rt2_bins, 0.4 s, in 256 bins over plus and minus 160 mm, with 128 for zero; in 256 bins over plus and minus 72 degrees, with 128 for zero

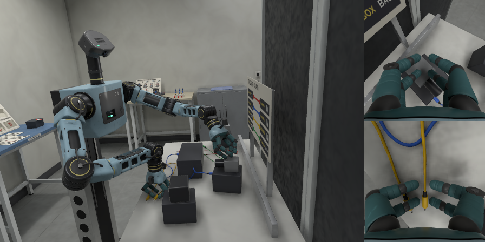R 361 -148 844, 0 0 -100, 99 -12 0, 16, tips 19 -16 109, 19 16 109, -19 16 109, -19 -16 109. L 666 -45 1017, 49 -51 -71, -73 -69 0, 14, tips 19 15 131, 19 -15 131, -19 -14 131, -19 15 131. Base. Camera 747 -1011 1434, -27 93 -26, 96 26 -8

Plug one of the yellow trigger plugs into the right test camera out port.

0 128 128 128 128 128 128 242 128 132 128 128 123 128 128 123 128 128 133 128 128 128 128 128 128 128 223 128 128 128 128 128 128 128 128 128 128 129 128 128 128 128
